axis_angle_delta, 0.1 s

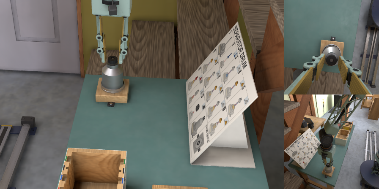R 656 478 162, 0 0 -100, -100 3 0, 44. Camera 783 -827 971, -1 80 -60, 100 4 3

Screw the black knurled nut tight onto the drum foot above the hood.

position: 0.0 0.0 0.0; rotation: 0.00 0.00 1.00 20.5
